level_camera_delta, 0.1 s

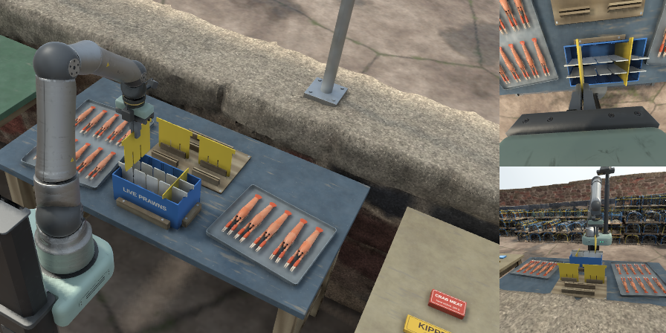R -242 1128 1363, 0 100 0, 89 0 -46, 2. Base. Camera 1401, 7 67 74, 99 -11 0

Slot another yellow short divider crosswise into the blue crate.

R500507500500500500498 B500500500
